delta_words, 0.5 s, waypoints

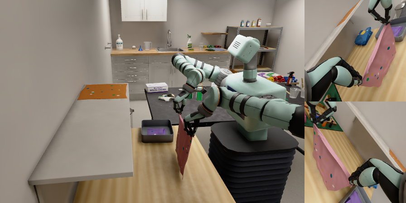R 146 466 980, 4 100 2, -94 5 -35, 0, tips 11 37 105, 18 38 104, 2 40 106. L 170 466 771, 6 100 -1, 97 -6 -23, 0, tips 11 -32 105, 18 -37 104, 5 -39 106. Base. Camera 1504, 0 38 92, 100 0 0

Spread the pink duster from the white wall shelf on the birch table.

R right 0t504521491i497489494m503491495 Lt504475490i498511495m499509495
